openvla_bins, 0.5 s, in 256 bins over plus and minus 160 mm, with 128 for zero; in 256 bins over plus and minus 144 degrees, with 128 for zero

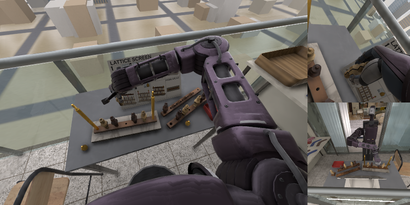R -167 -20 535, 1 57 82, -66 -61 44, 27, tips 14 20 105, 18 60 105, 3 59 106, -11 64 103, -23 62 92. Base. Head -15 54. Camera 620, 0 -58 -81

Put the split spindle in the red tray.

209 80 119 134 135 125 36 127 128 128 128 127 128 128 127 128 128 128 128 128 128 128 128 128 128 128 128
